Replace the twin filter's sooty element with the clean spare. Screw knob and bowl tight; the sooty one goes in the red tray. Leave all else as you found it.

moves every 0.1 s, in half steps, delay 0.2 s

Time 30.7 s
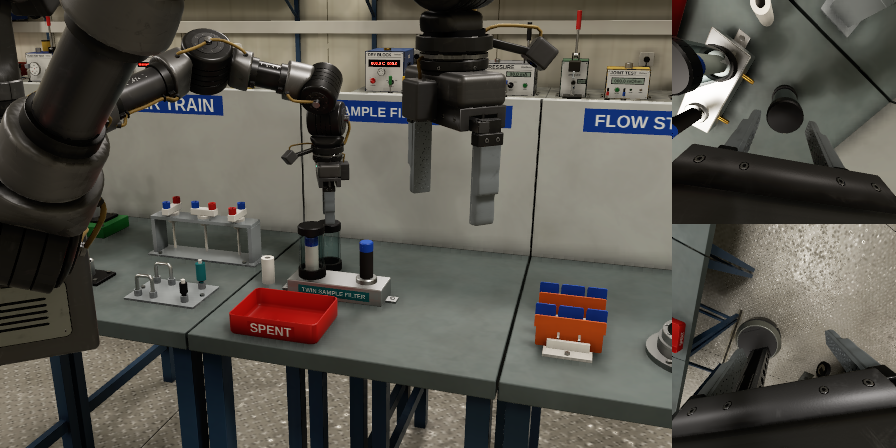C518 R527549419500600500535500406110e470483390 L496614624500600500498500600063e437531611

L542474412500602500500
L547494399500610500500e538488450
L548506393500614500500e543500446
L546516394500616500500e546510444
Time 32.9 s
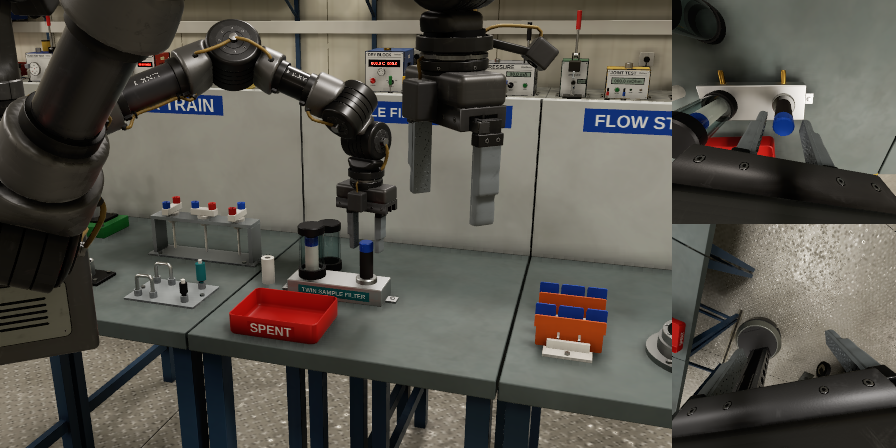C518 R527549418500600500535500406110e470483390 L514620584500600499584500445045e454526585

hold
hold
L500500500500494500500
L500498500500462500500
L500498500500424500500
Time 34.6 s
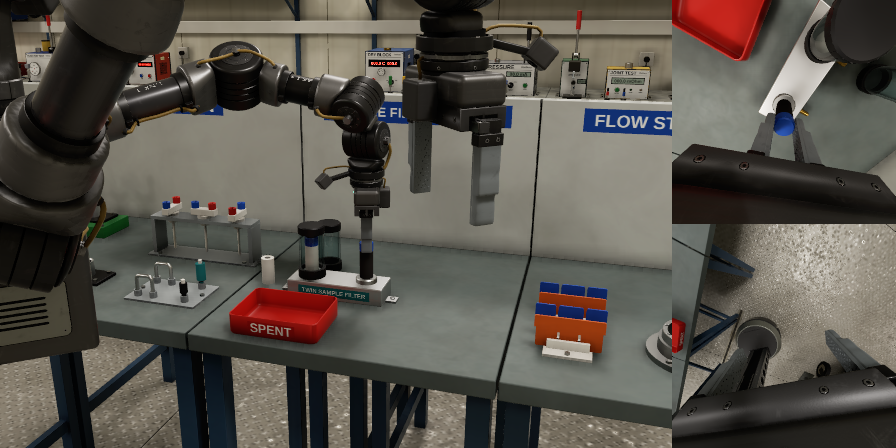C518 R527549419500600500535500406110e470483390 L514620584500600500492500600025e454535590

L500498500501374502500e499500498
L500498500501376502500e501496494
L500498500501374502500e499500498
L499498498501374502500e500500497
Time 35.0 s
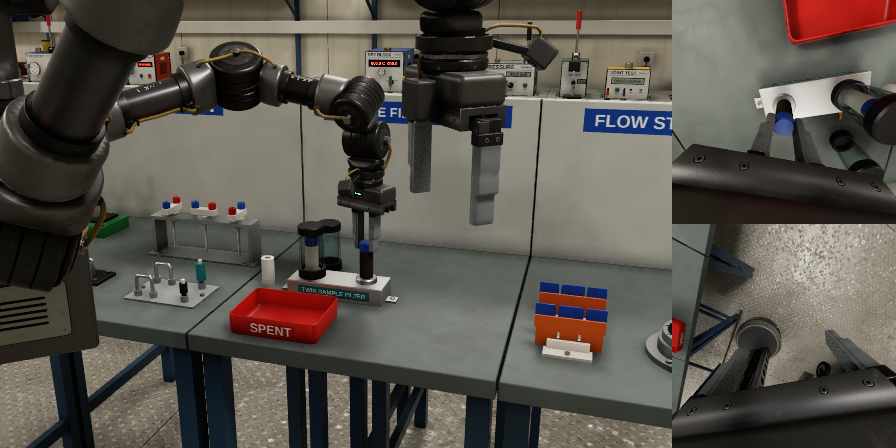C518 R527549419500600500535500406110e471483390 L514620584500600500419500559025e455536590

L499498498501374502500e500500497
L500498500500374500500e500494497
L500498500500374500500
L500498500498376501500e502502499
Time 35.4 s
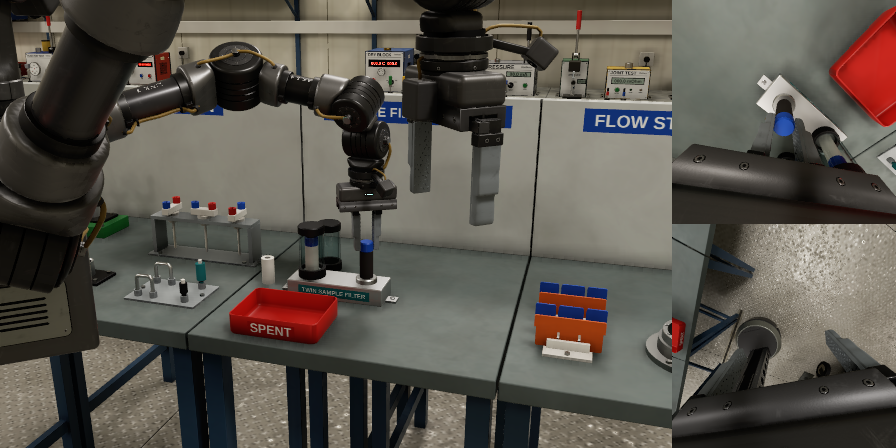C518 R527549419500600500535500406110e470483390 L514620584500600500403500474025e454536590

L500498500498374501500e500498500
L502498499500374500500e499494498
L502498499500374500500e500500500
L502498499500376500500e498500501
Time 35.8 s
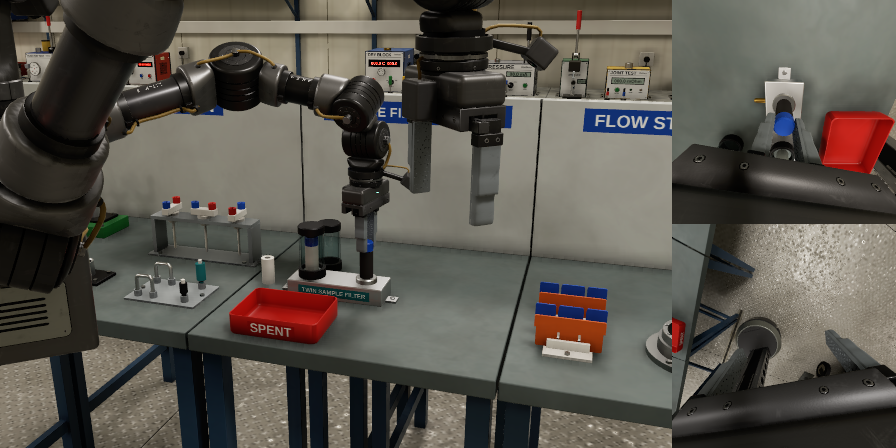C518 R527549418500600500535500406110e470483390 L514620584500600500458500409025e454536590

L502498499500374500500
L500498500500380500500
L500498500500400500500
L500498500500428500500e500508503
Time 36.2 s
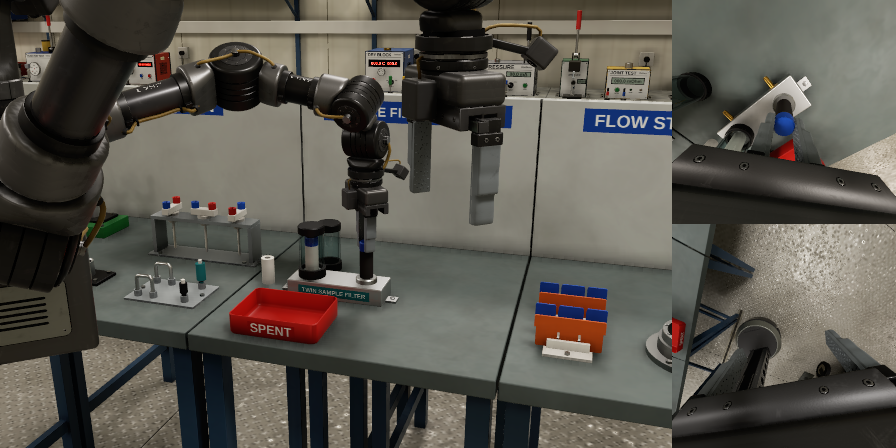C518 R527549419500600500535500406110e470483390 L514620584500600500544500410025e454536590

L500498500500460500500
hold
hold
hold
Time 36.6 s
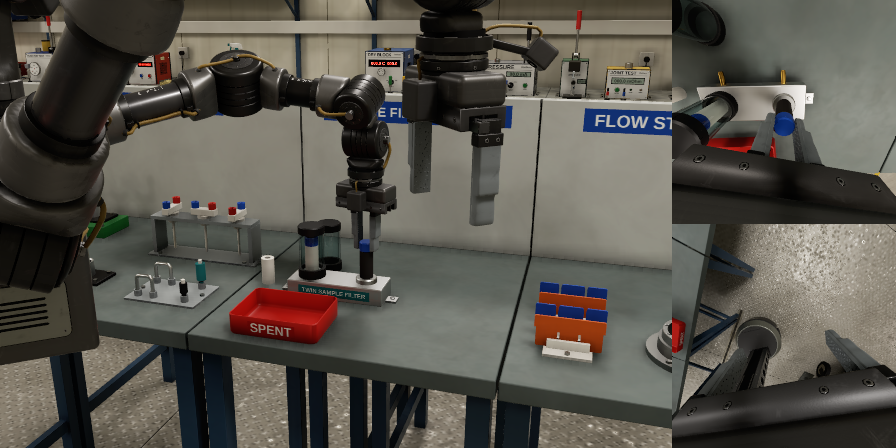C518 R527549419500600500535500406110e470483390 L514620584500600500584500446025e454539591

L500498500500500500500
L500498500500500500511
hold
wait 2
L500500500500506500500
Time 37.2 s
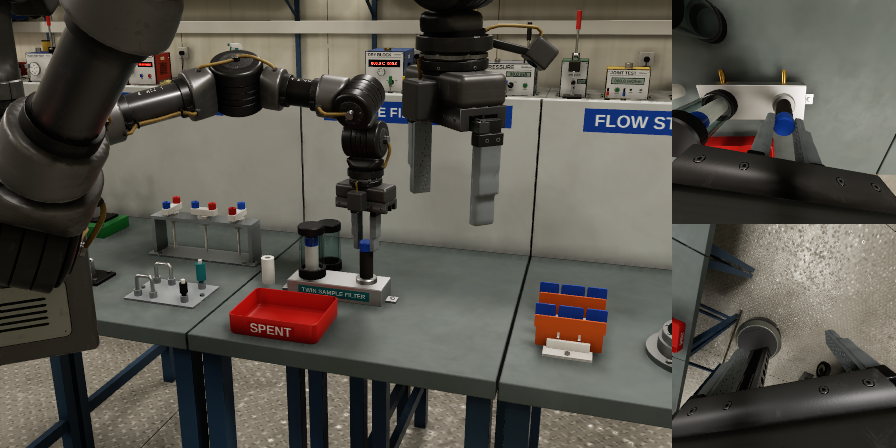C518 R527549419500600500535500406110e470483390 L514620584501600500584499446029e454539591

L500500500500538500500
L500500500500576500500
L498500501500604500500
L499500498500618500500e498472491
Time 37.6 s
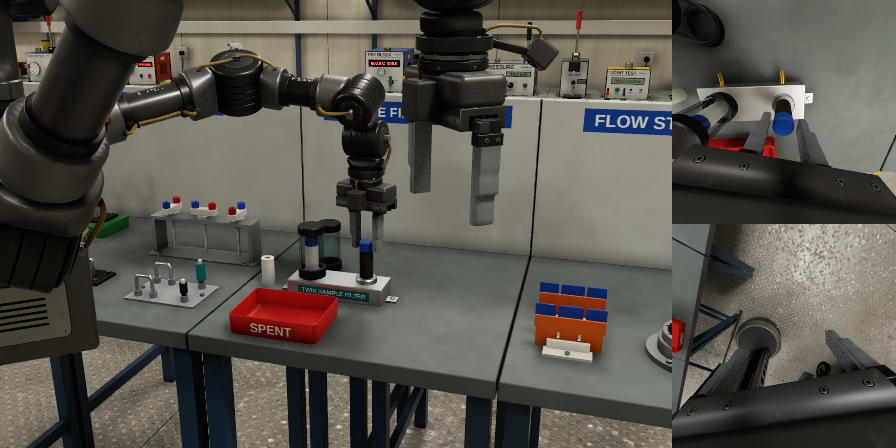C518 R527549419500600500535500406110e470483390 L514620584501600500579499438036e454539591

L499500498500624500500
L499500498500626500500
L498500501500624500500
L498498501500624500500e500486493
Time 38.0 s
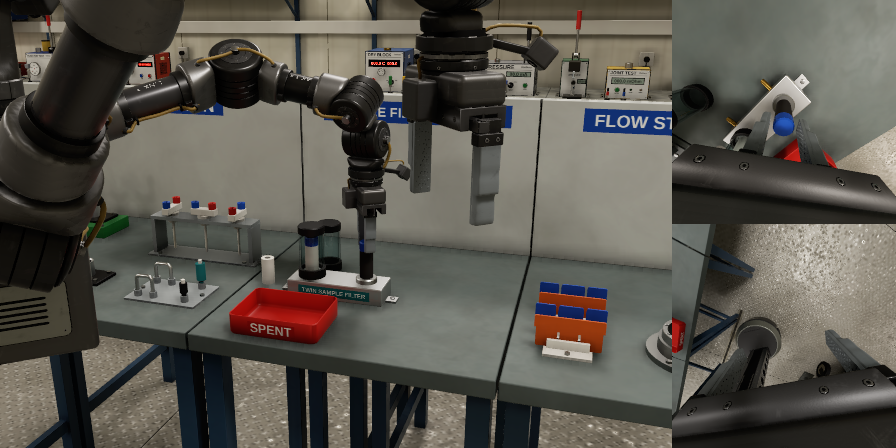C518 R527549419500600500535500406110e470483390 L514620584500600499511499401036e454534589

L500498500500626500500e501494494
L500500500500624500500e502504499
L500500500500624500500e502504499
L500500500500626500500e500502500
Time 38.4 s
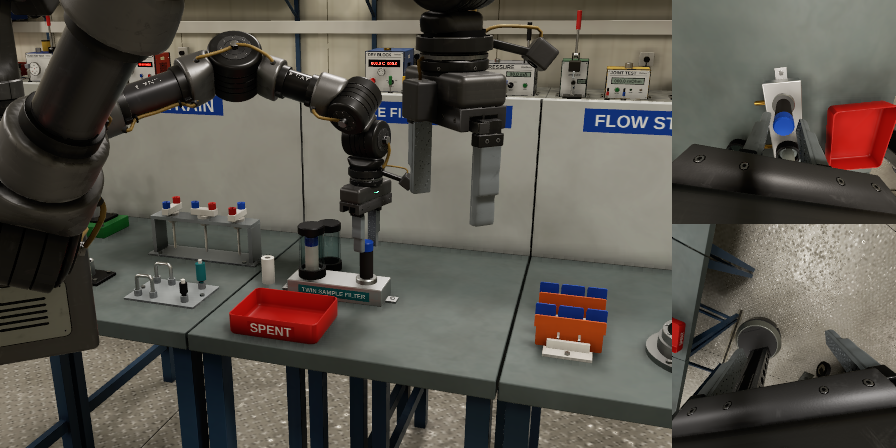C518 R527549418500600500535500406110e470483390 L514619584499600499430499428036e454531588

L500500500500626500500e500498497
L500500500500626500500e498500501
L500500500500626500500e498500501
L500500500500626500500e498500501
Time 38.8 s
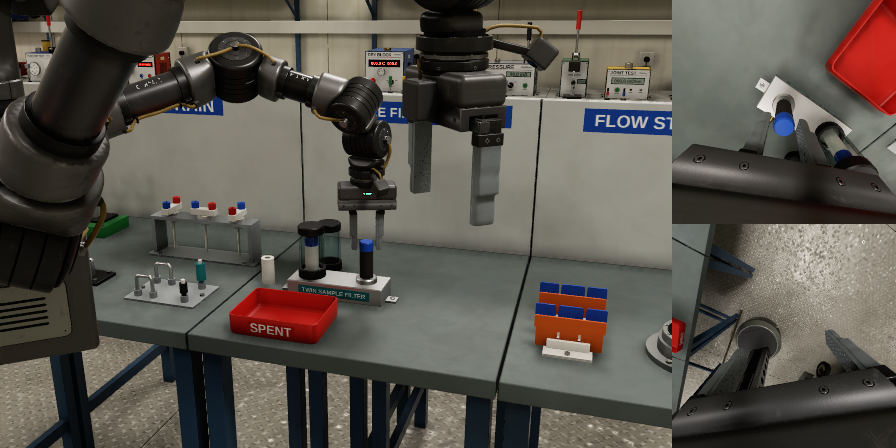C518 R527549419500600500535500406110e470483390 L514620584499600500400499508036e454531588

L500500500500626500500e498500501
L500500500500626500500e498498501
L500500500500624500500e497496502
L500498500500624500500e498502504
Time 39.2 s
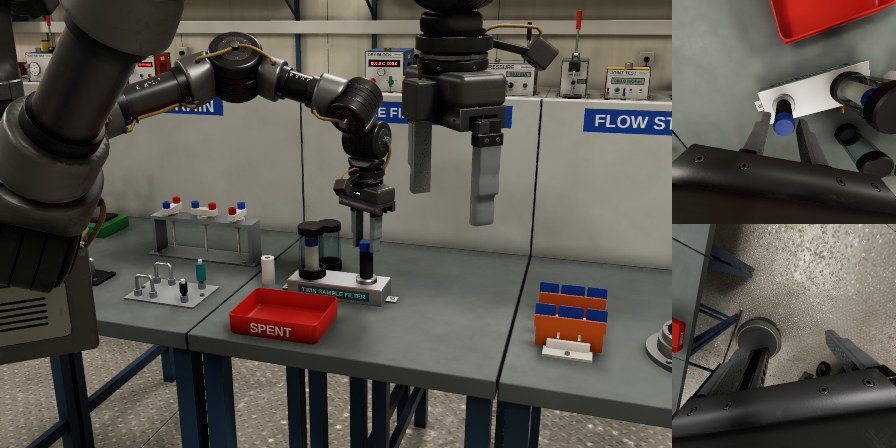C518 R527549419500600500535500406110e470483390 L514620584499600500443499582036e454531588

L500498500500626500500
L500500500500624500500e497496502
L500500500500624500500e498502504
L498500501500624500500e498504507
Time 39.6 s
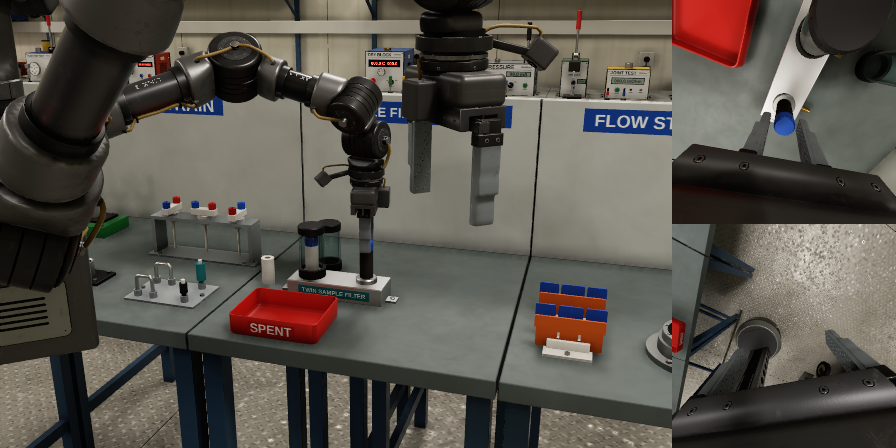C518 R527549418500600500535500406110e470483390 L514620584500600501528499596036e454531588

L500500500500626500500e500502503
L500500500500626500500e498498501
L500500500500624500500
L498500501500622500500
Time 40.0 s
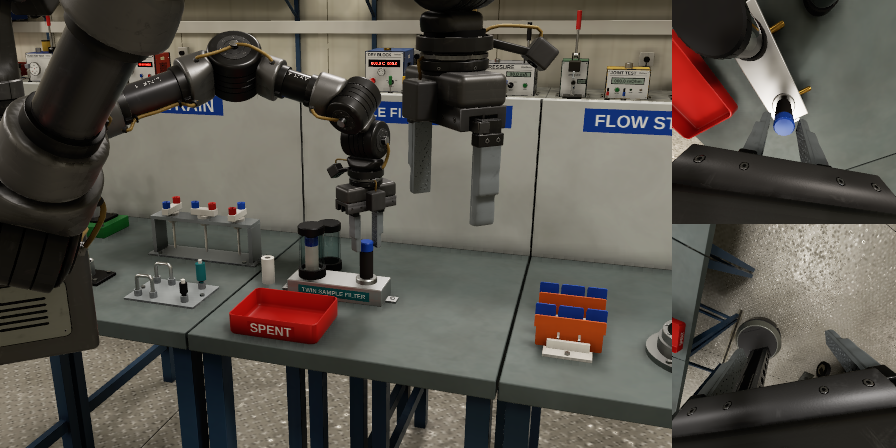C518 R527549419500600500535500406110e470483390 L514619584501600501592499540036e454531589

L498498501500598500500
L500498500500572500500
L500500500500540500500
L500500500
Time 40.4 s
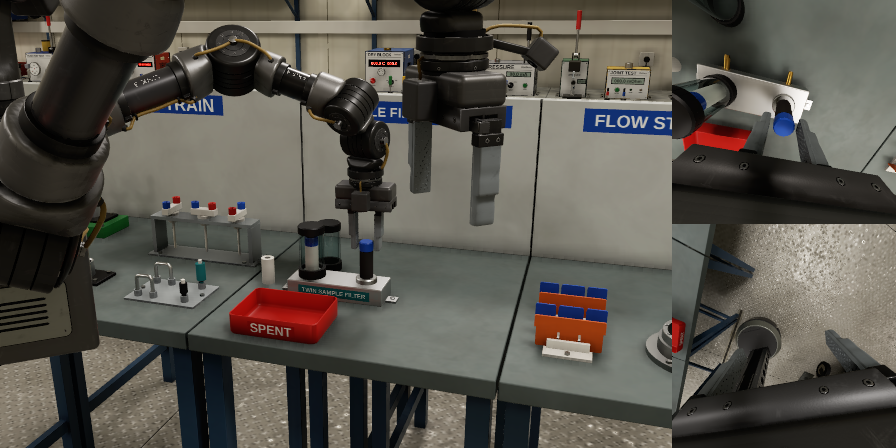C518 R527549418500600500535500406110e470483390 L514620584501600500592499461036e453528587

hold
hold
L500500500500500500478
hold
hold
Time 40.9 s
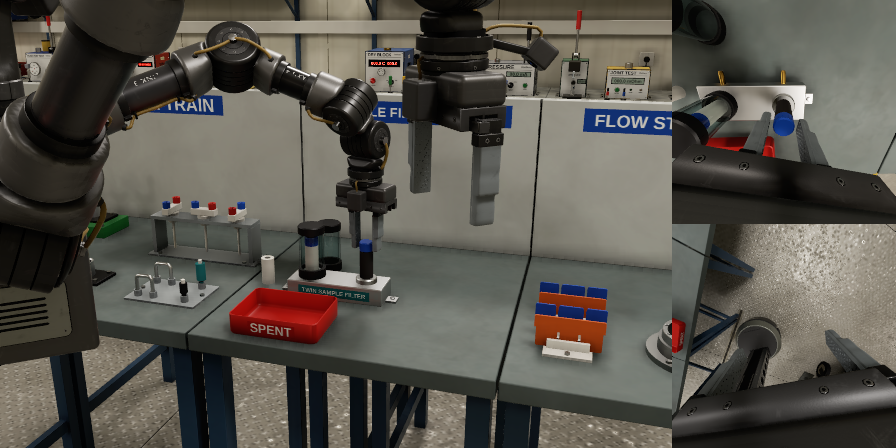C518 R527549419500600500535500406110e470483390 L514620584501600500584499445036e453527587

hold
hold
hold
L500498500500478500500
L500498500500442500500
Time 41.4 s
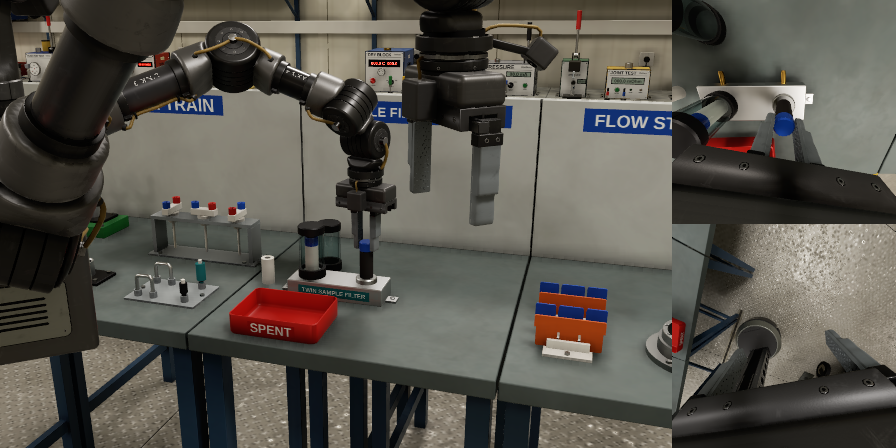C518 R527549419500600500535500406110e470483390 L514620584501600500584499445025e453527586

L500498500500408500500
L500498500498388501500
L500498500498378501500
L500498500500376500500
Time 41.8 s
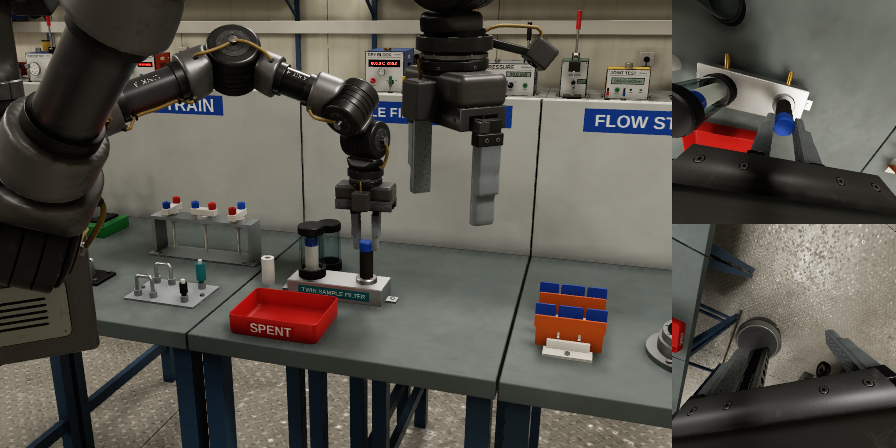C518 R527549419500600500535500406110e470483390 L514620584501600500598499478025e454529588

L500498500500374500500
L500498500500374500500
L500498500500376500500e503508500
L500498500500376500500e502496496
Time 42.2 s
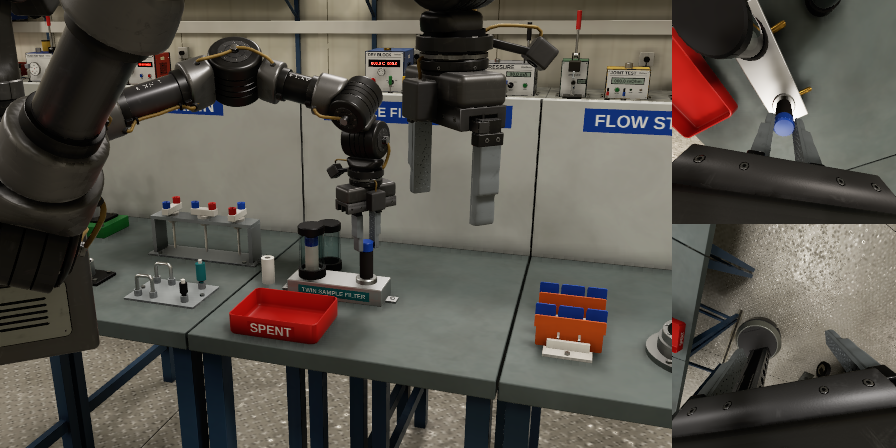C518 R527549419500600500535500406110e470483390 L514620584500600500580499561025e454534590

L500498500500376500500e501492494
L500498500500374500500e500498497
L500498500500376500500e500502500
L500498500500376500500e500502500
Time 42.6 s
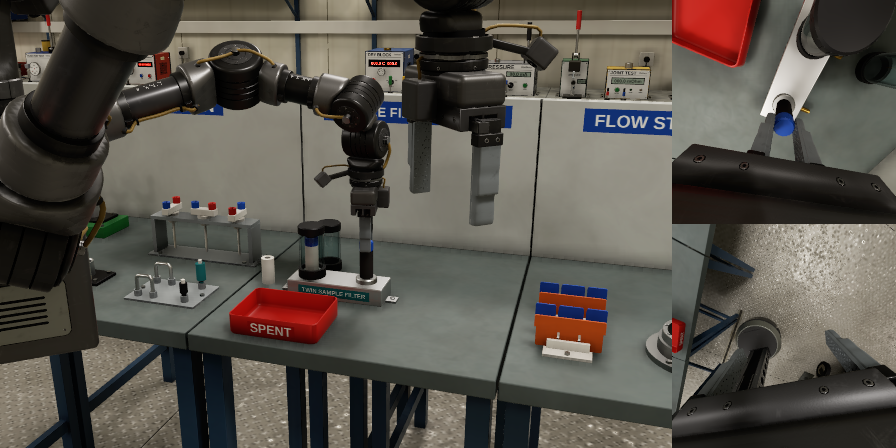C518 R527549418500600500535500406110e471483390 L514620584500600500504500600025e454535590

L500498500500374500500e500498497
L500498500500374500500e500496497
L500498500500374500500e500500500
L500498500500376500500e500500500
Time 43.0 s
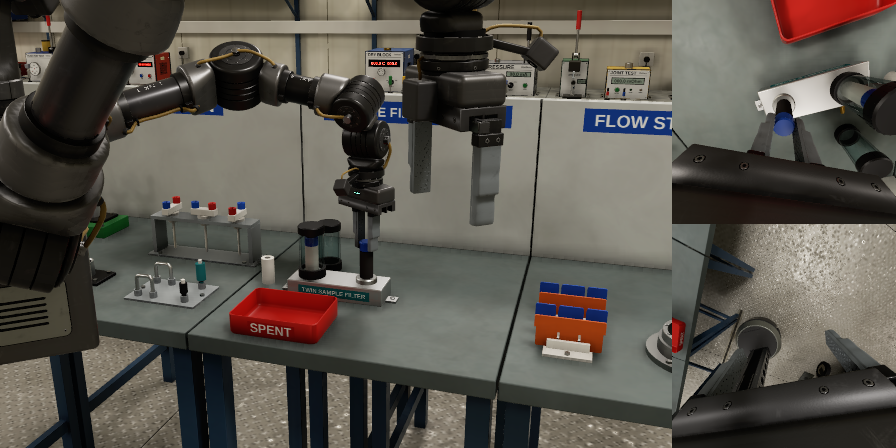C518 R527549418500600500535500406110e470483390 L514620584500600500426500567025e454535589

L500498500500376500500e500500500
L500498500500374500500e498500501
L500498500500374500500e498500501
L500498500500374500500e500500500
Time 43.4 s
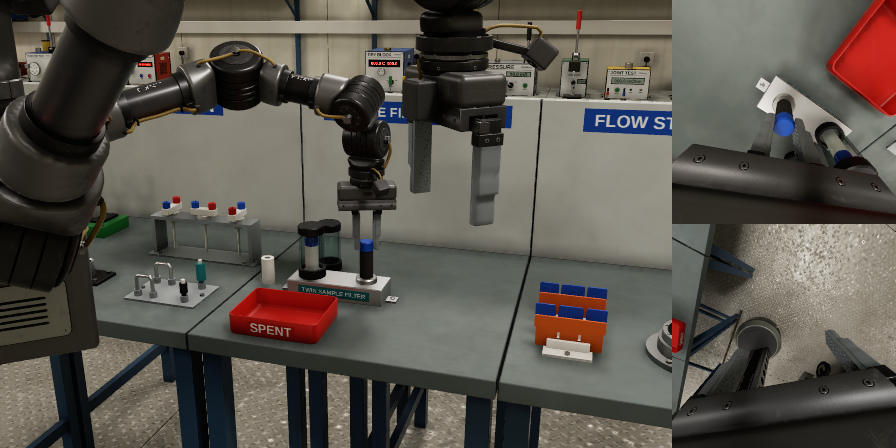C518 R527549419500600500535500406110e471483390 L514620584500600500401500485025e455535589

L500498500500374500500e500498500
L500498500500374500500e500498500
L500498500500374500500e500500500
L500498500500376500500e498498501
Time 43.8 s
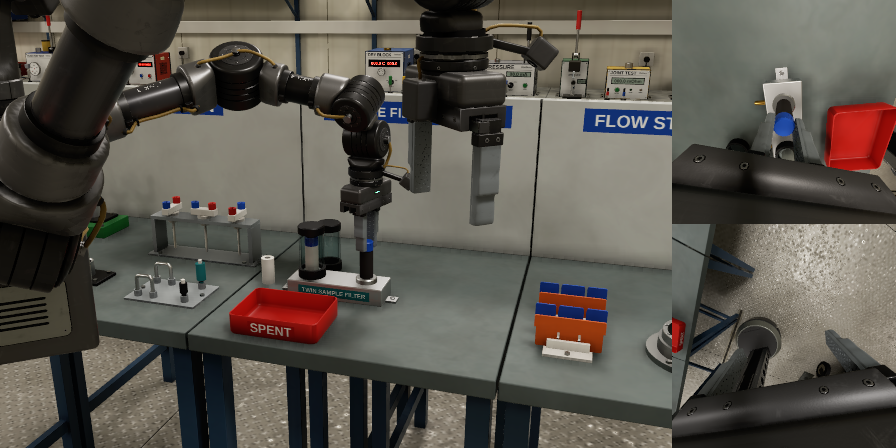C518 R527549419500600500535500406110e470483390 L514620584500600500449500414025e454535590

L500498500500376500500
L500498500500376500500e501506502
L500498500500388500500
L500498500500412500500
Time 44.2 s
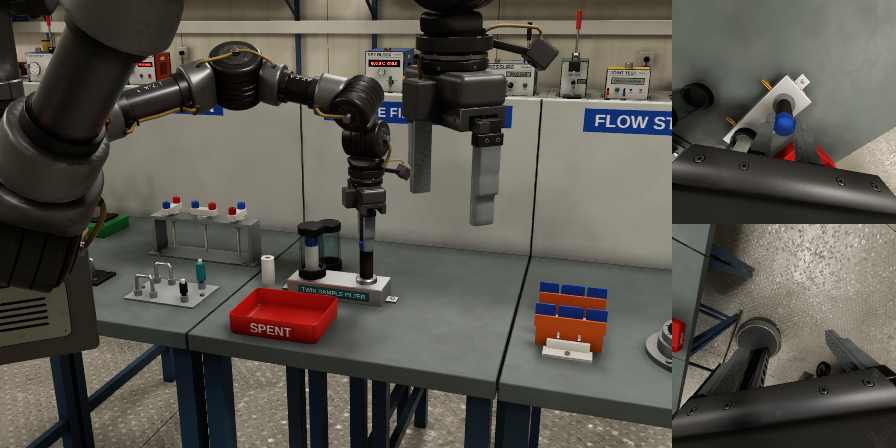C518 R527549419500600500535500406110e470483390 L514619584500600500533500406025e454536590

L500498500500444500500
L500498500500474500500
hold
hold
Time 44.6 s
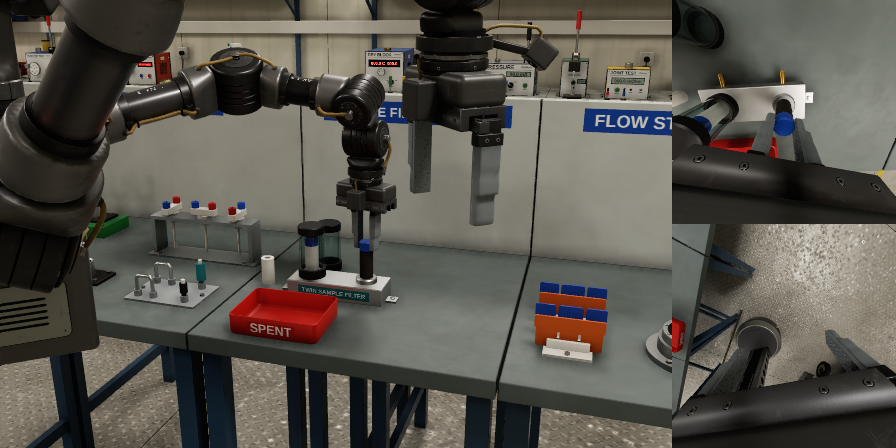C518 R527549419500600500535500406110e470483390 L514619584500600500583500444025e454538591

L500498500500502500511
hold
hold
hold
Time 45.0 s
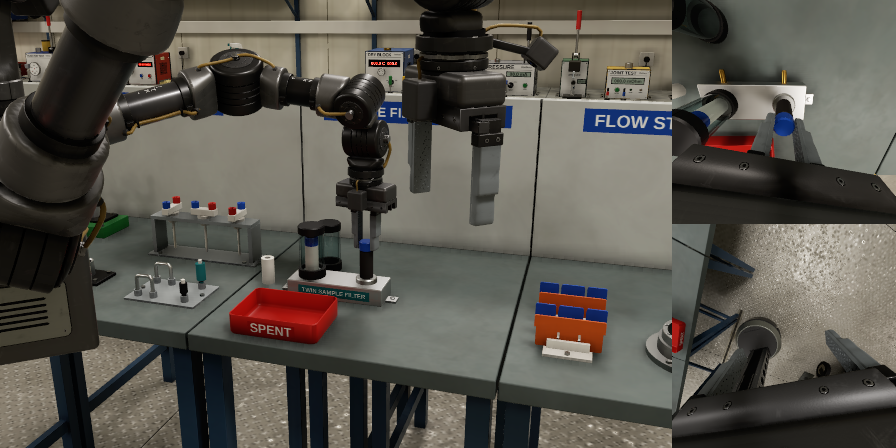C518 R527549419500600500535500406110e470483390 L514619584500600500585500447025e454538591

L499500498500506500500
L499500498500538500500
L498500501500576500500
L500500500500606500500e498474491
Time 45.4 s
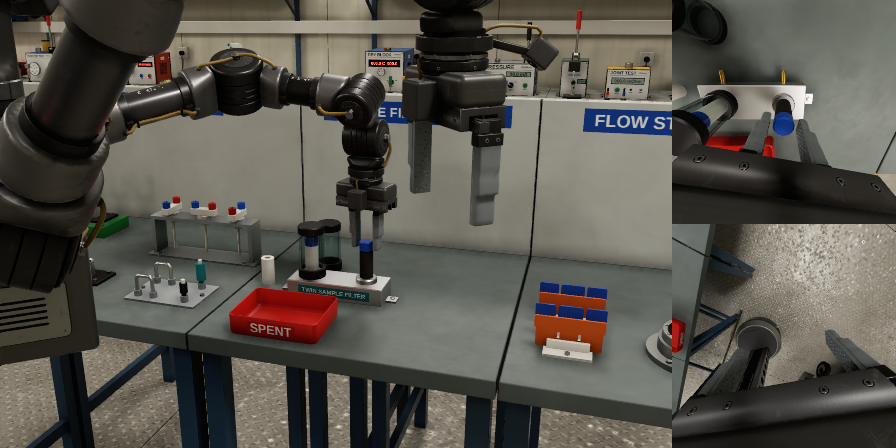C518 R527549418500600500535500406110e470483390 L514619584500600500584500446036e454538591

L500500500500618500500
L500498500500624500500
L500500500500626500500
L500500500500626500500
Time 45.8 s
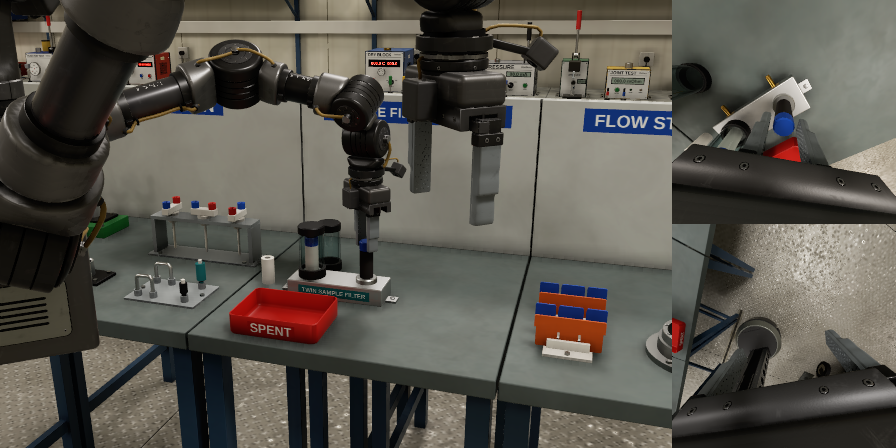C518 R527549419500600500535500406110e470483390 L514619584500600500533500406036e454534589

L498500501500624500500e499494498
L498500501500626500500e500500500
L500500500500624500500e500502500
L500498500500624500500e500498497
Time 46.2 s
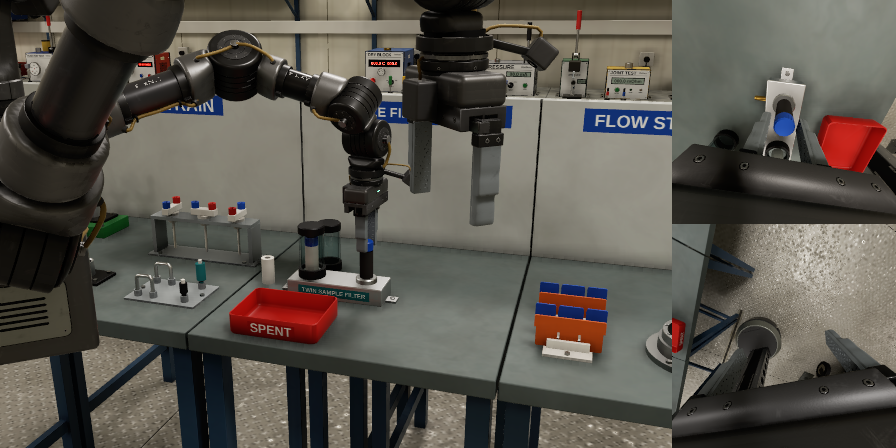C518 R527549418500600500535500406110e470483390 L514619584500600500447500415036e454531588

L499500498500624500500e500500500
L500500500500624500500e498500501
L500500500500626500500e500502500
L500500500500624500500e498500501
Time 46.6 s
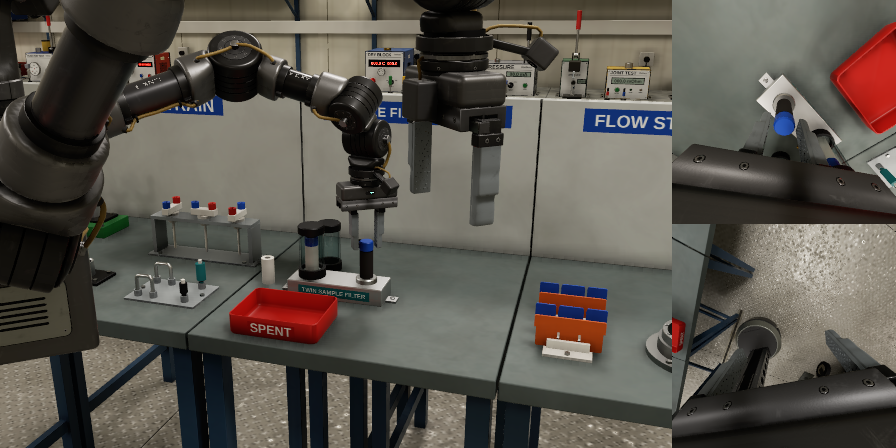C518 R527549418500600500535500406110e470483390 L514619584499600500401499486036e454531588

L500500500500624500500e498500501
L500500500500626500500e497498502
L500500500500624500500e498500501
L500498500500624500500e496502505
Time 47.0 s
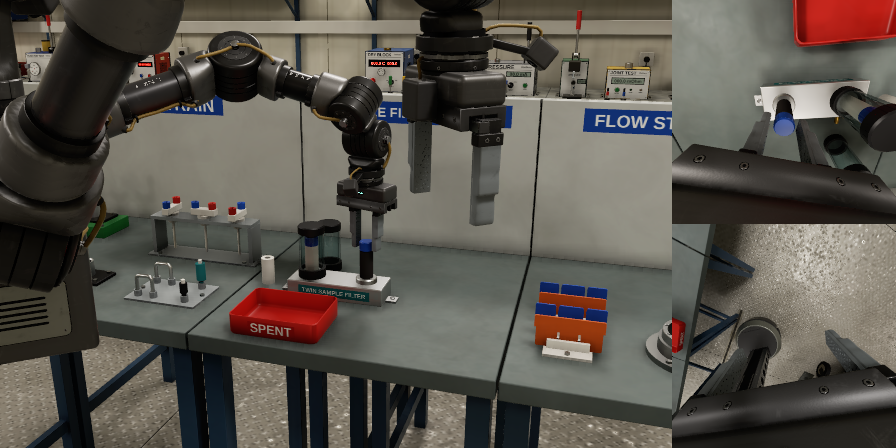C518 R527549419500600500535500406110e471483390 L514619584499600500426500568036e454531588

L500500500500626500500
L500500500500624500500e498498501
L500500500500624500500e498502504
L500500500500624500500e498502504
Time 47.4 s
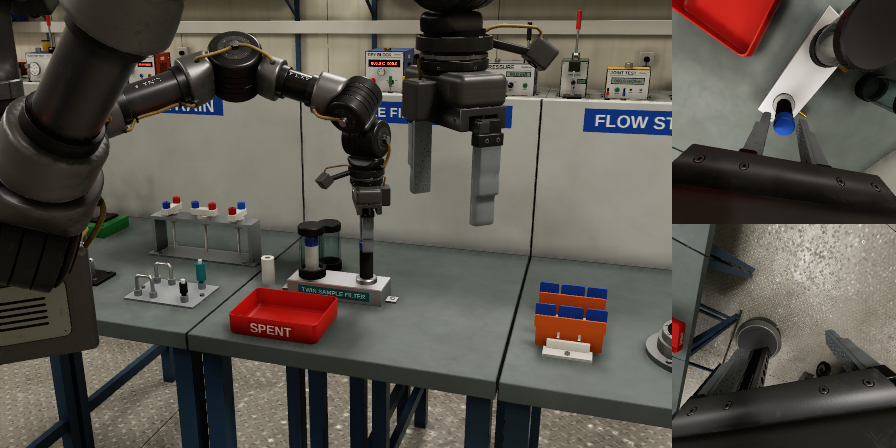C518 R527549418500600500535500406110e470483390 L514619584500600500505500600036e454531588

L500500500500626500500e498498501
L500498500498626501500e498500501
L500498500498624501500
L500500500500626500500
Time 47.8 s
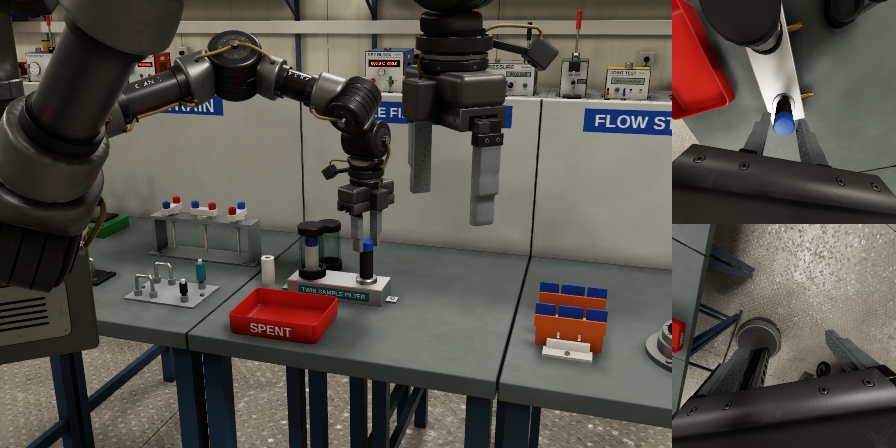C518 R527549419500600500535500406110e470483390 L514619584500600501581499559036e454531588

L500500500500622500500
L497498500500600500500
L497498500500572500500
L498500501500538500500
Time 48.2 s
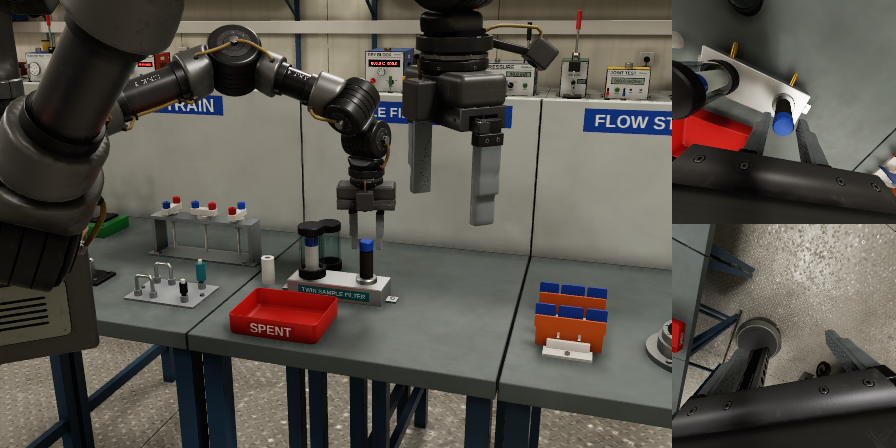C518 R527549419500600500535500406110e471483390 L514619584500600500597500477036e454528586

hold
hold
hold
L500498500500500500500
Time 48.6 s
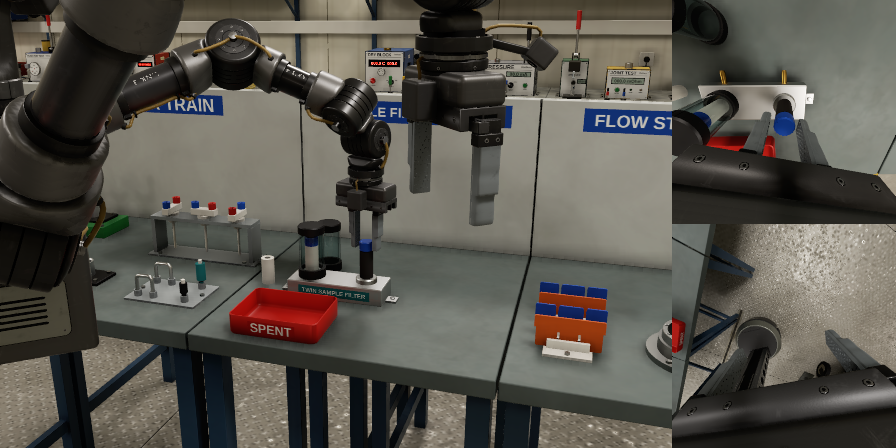C518 R527549418500600500535500406110e471483390 L514619584500600500584500445036e454525585

hold
L500500500
L500500500500500500478
hold
hold
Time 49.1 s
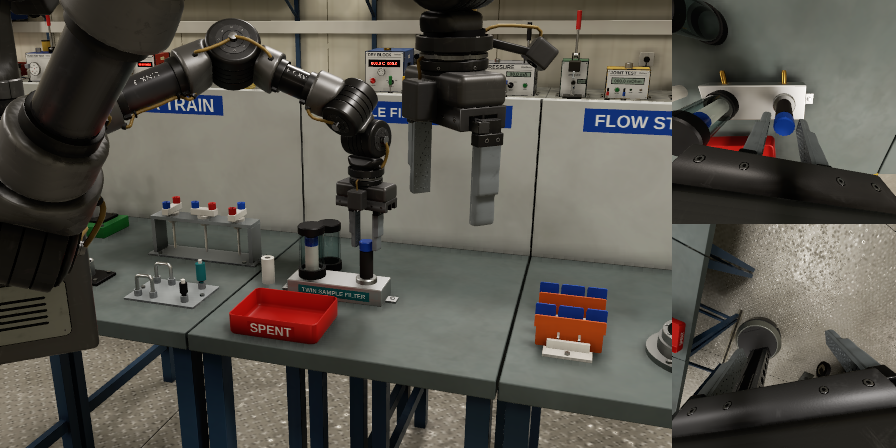C518 R527549418500600500535500406110e471483390 L514619584500600500584500445036e454525585

hold
hold
hold
L500500500500478500500
L500500500500442500500
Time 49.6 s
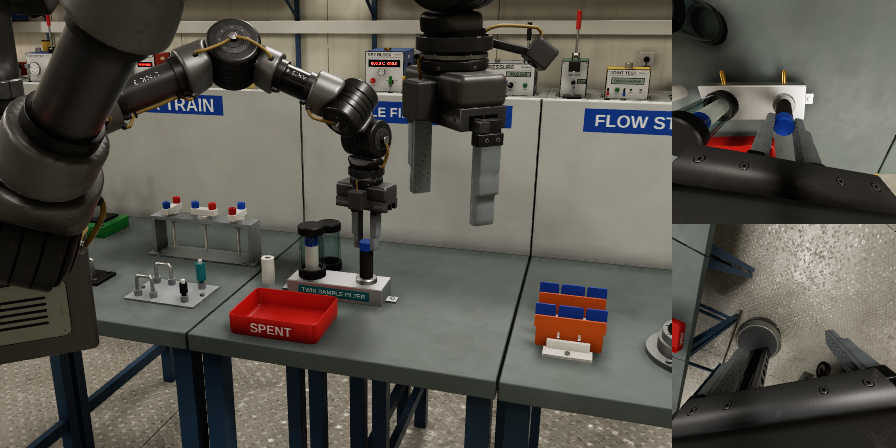C518 R527549418500600500535500406110e471483390 L514619584500600500584500445025e454526585

L500500500500408500500
L500500500500386500500
L500500500500380500500
L500500500500376500500
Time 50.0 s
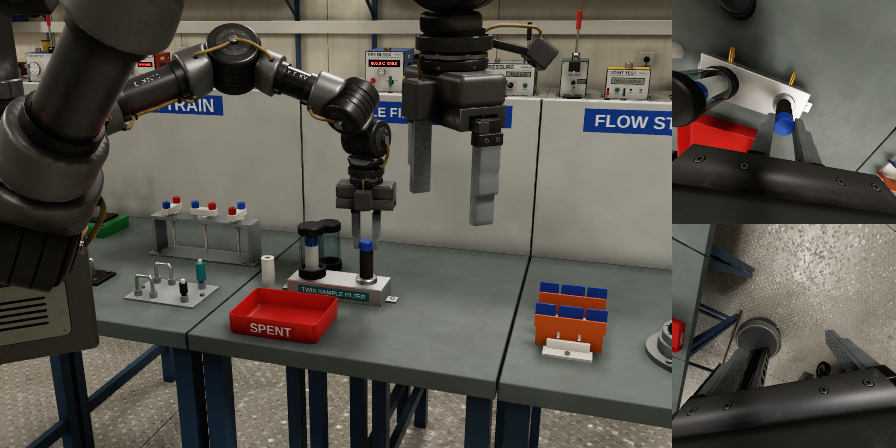C518 R527549419500600500535500406110e471483390 L514619584500600500599500488025e454528587

L500500500500376500500
L500500500500374500500
L500500500500374500500e501514504
L500500500500376500500e500502500
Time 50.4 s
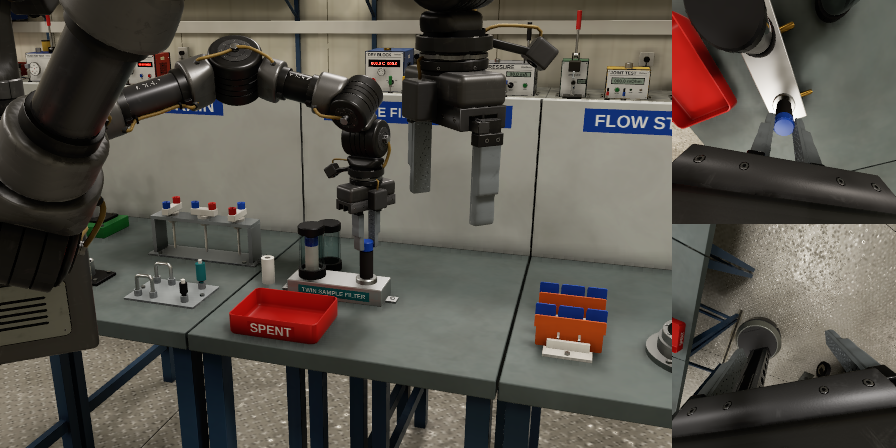C518 R527549419500600500535500406110e471483390 L514619584500600500573500569025e454533589

L500500500500374500500e502502499
L500500500500376500500e503502498
L500500500500376500500e502502499
L500500500500374500500e502496496
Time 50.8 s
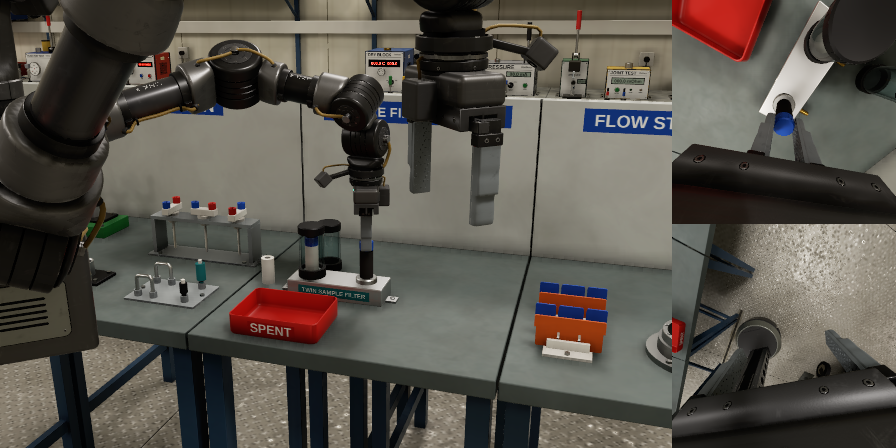C518 R527549418500600500535500406110e470483390 L514619584500600500493500600025e454535590

L500500500500374500500e502496496
L500500500500374500500e500500500
L500500500500376500500e502502499
L500500500500374500500e502502499
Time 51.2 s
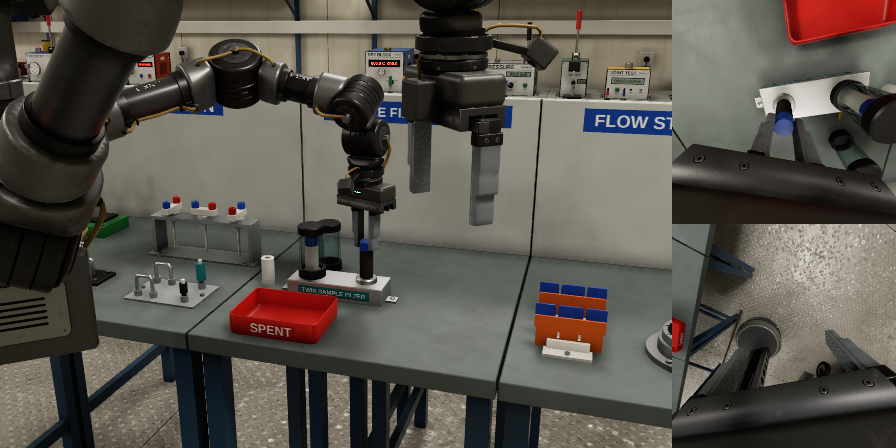C518 R527549418500600500535500406110e470483390 L514619584500600500419500558025e454534589

L500500500500374500500e502502499
L500500500500374500500e502500499
L500500500500376500500e502500499
L500500500500376500500e500500500
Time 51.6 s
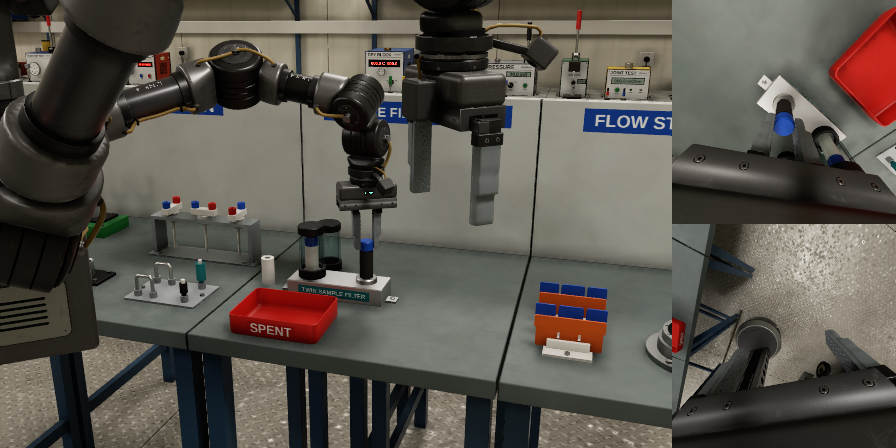C518 R527549418500600500535500406110e470483390 L514619584500600500404500474025e454535589

L500500500500374500500e500502500
L500500500500374500500e500502500
L500500500500376500500e498500501
L500500500500374500500e498498501
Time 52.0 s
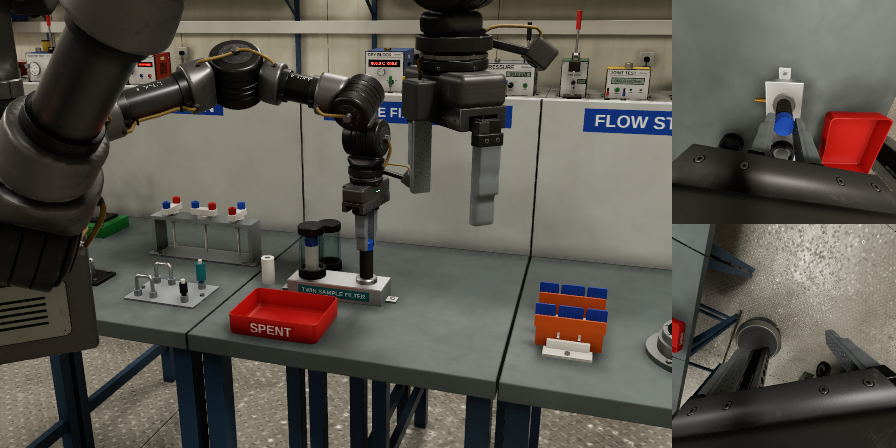C518 R527549419500600500535500406110e471483390 L514619584500600500459500409025e454535589

L500500500500376500500
L500498500500376500500e500506503
L500496500500388500500
L500494500500412500500
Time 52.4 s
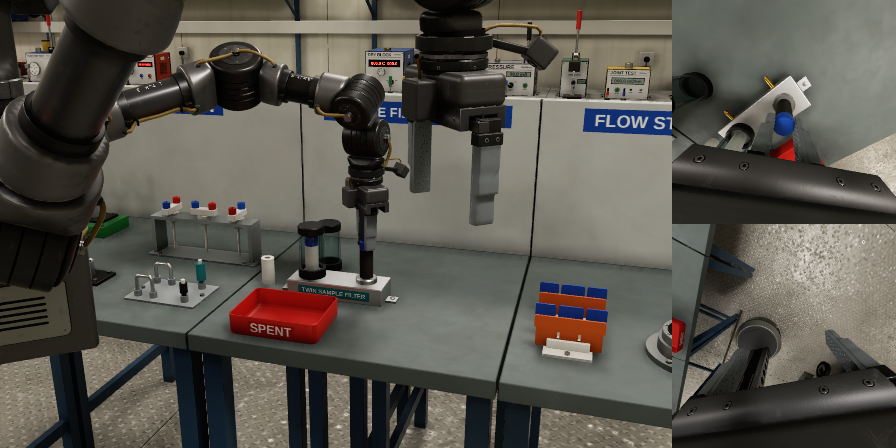C518 R527549418500600500535500406110e471483390 L514619584500600500544500410025e455536590

L499494498500446500500
L499496498500474500500
hold
hold
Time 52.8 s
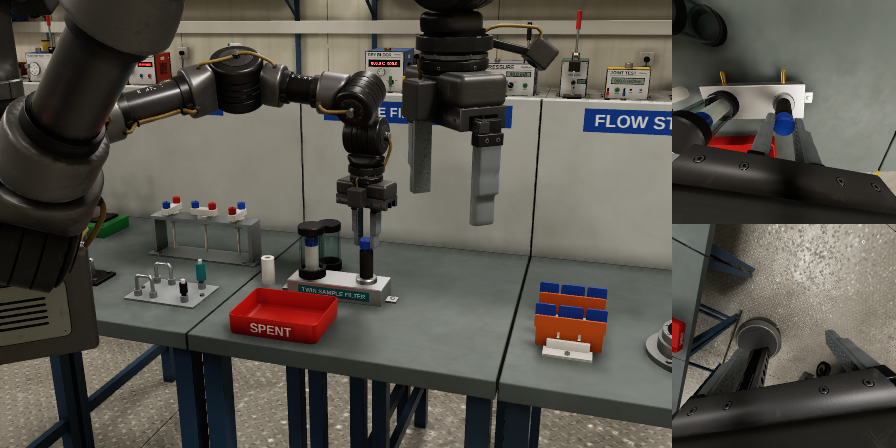C518 R527549418500600500535500406110e470483390 L514618584500600500584500446025e455537590

L500488497500502500500
L502476489500504500500
L504480468499510498500
L504496445500518500500
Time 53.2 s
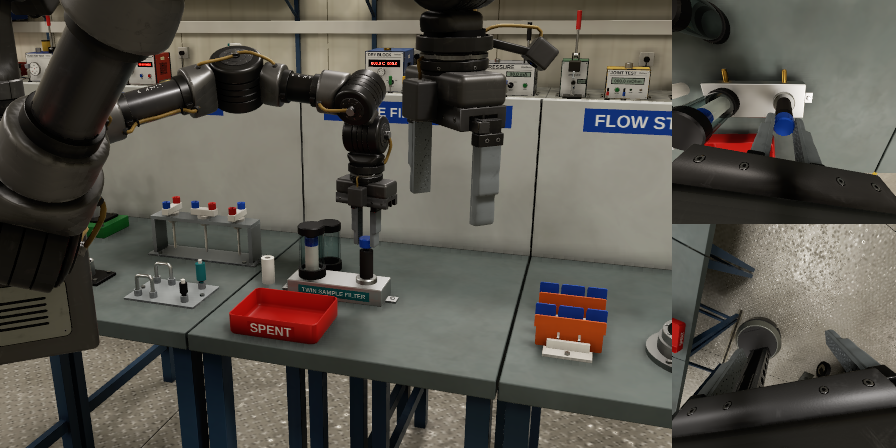C518 R527549419500600500535500406110e470483390 L514617583500600500584500446025e455537590

L506520424500530500500
L510542409500540500500e524514458
L510566406500550500500
L508582412500556500500
